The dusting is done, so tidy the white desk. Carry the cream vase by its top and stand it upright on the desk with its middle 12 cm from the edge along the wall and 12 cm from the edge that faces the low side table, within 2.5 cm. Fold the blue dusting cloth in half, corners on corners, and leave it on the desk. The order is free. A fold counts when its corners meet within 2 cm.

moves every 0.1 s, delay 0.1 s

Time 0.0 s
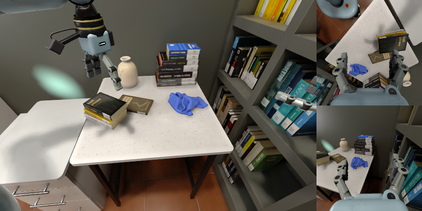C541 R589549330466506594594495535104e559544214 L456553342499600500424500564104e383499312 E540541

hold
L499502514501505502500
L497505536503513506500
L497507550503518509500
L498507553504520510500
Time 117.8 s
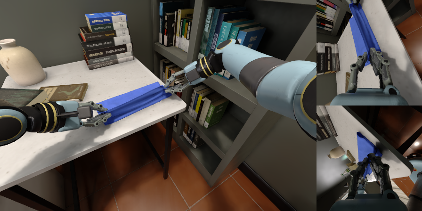C542 R507577363425563520551575458002e550523274 L457576328544558568510572432003e395545218 E515542

R501470497504495505500 L498470504491500494500
R501470496505495505500 L499470503491499495500
R502471496505495505500 L499470502491499495500
R502471496506495504500 L499471502491498495500
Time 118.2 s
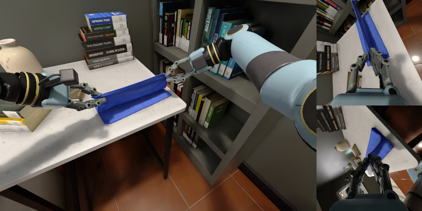C542 R507564363419556518548581466002e551526273 L456564329549563560516561423003e380535232 E515542

R502471495506496504500 L500472501490498496500
R503470492505496503500 L501472499490498497500
R505469490505495502500 L502470498491498497500
R506469487505494502500 L502470497491498496500
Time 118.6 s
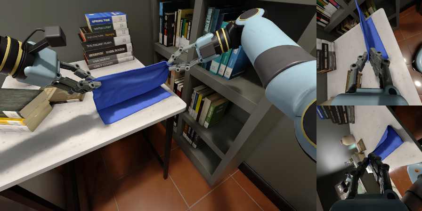C542 R509552360416551518546585476002e551528271 L456552329552568552521548415003e370523245 E515542

R507470485504495502500 L503472496492499496500
R508472485504496501500 L504474495492499497500
R508474485503496500500 L504476494492498497500
R507479486502497500500 L504480495492497496500
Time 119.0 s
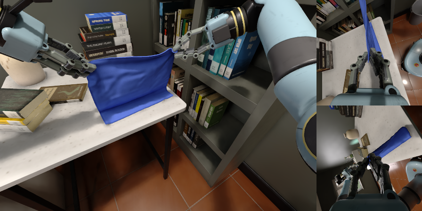C542 R512539355414548516546588485002e552530269 L457540327554572544525535410002e364509255 E515542

R506484488502498499500 L503485496493497495500
R505488490501500499500 L503489496493497495500
R504491491 L502492496493497496500
L501496498495498497500
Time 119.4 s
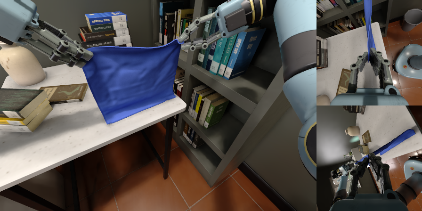C542 R515532350414549516548587488002e552532267 L458533325557573538531523408002e361500259 E515542

R501499498500500500500
hold
hold
hold
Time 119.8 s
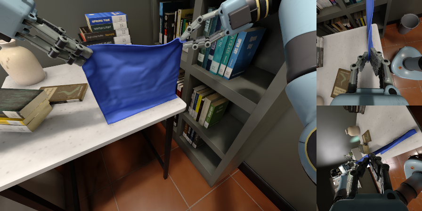C542 R516531348414549516547587488002e552533266 L459532325558574535533518408002e361498260 E515542

hold
hold
hold
hold
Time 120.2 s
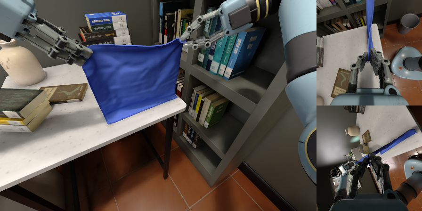C542 R516531348414549516547587488002e552533266 L459532325558574535533518408002e361498260 E515542

hold
hold
hold
hold
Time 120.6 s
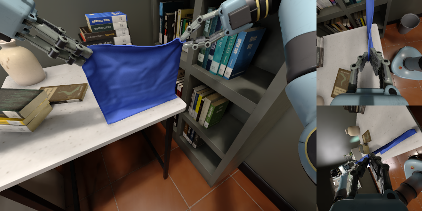C542 R516531348414549516547587488002e552533266 L459532325558574535533518408002e361498260 E515542

hold
hold
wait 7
R503495490501498501500 L501496495498501500500
R506492481501497501500 L502494491497502501500
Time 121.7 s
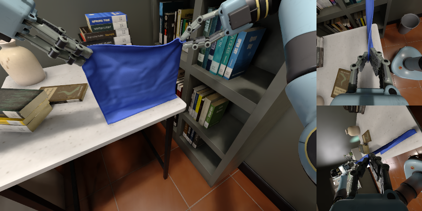C542 R516530348414549516547587488002e552533266 L459532325558574535533518407002e361498260 E515542

R506492482500497501500 L501494492497502501500
R503495488499497502500 L500496495498502501500
R499499497499499502500 L499499499
R496501505499501503500 L498502502501501501500
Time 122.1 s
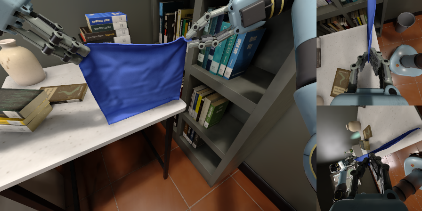C542 R520522339413547513546588489002e555530261 L461525320558576530529515406002e361490260 E515542

R493503514499502503500 L495504506502500502500
R490506520499503503500 L493506509502499502500
R488509523499503503500 L492508512502499502500
R487512523499503503500 L491511513503499502500
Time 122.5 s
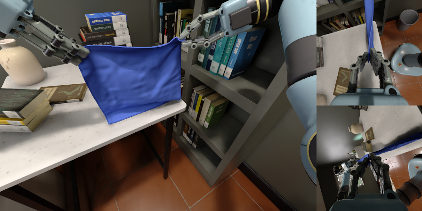C542 R514530348411543514541590487002e553533266 L457532325556576533530518406002e360497260 E515542

R487516524498504502500 L489515516503498501500
R486521526496505502500 L488520519503497501500
R486525526496506502500 L486523523502497500500
R486526526495507502500 L486524524503496499500
